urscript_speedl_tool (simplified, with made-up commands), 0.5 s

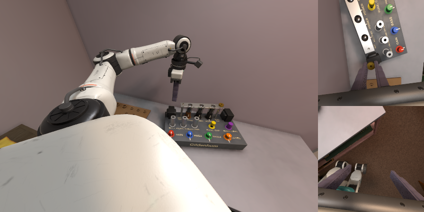R 352 244 -193, 0 100 0, 47 0 -88, 128. L 89 342 483, 0 100 0, -26 0 -97, 22. Base. Head 62 40. Camera 1337, 0 64 77, 100 0 0

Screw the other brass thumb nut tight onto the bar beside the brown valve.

right: speedl(in_tool([0.000, 0.000, 0.000, 0.00, 0.00, 0.00]), a=5)
right: rq_move(0)
left: speedl(in_tool([0.090, 0.001, 0.017, 0.00, 0.02, -0.22]), a=5)
left: rq_move(255)
set_base([0.000, 0.000, 0.000])
set_head([0.00, 0.00])
